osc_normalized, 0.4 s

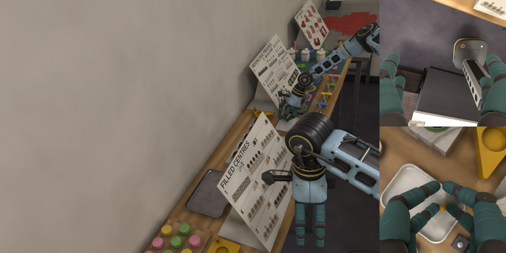R 458 -502 878, 48 16 -86, 30 -95 0, 2, tips 19 -11 130, 19 8 129, -19 13 130, -19 -13 130. L 394 379 1225, 0 0 -100, 0 -100 0, 112, tips 19 66 131, 19 -66 131, -19 -66 131, -19 66 131. Base. Camera 427 865 1823, 30 -77 -56, -95 -23 -19

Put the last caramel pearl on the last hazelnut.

[0.052, 0.016, 0.275, 0.000, 0.002, -0.049, 0.97, 0.000, 0.000, 0.000, 0.000, 0.000, 0.000, 0.000, 0.000, 0.000, 0.000, 0.000, 0.000, 0.000, 0.000, 0.000, 0.000, 0.000, 0.000, -1.00, 0.000, 0.000, 0.000, 0.000, 0.000, 0.000, 0.000, 0.000, 0.000, 0.000, 0.000, 0.000, 0.000, 0.000, 0.000]
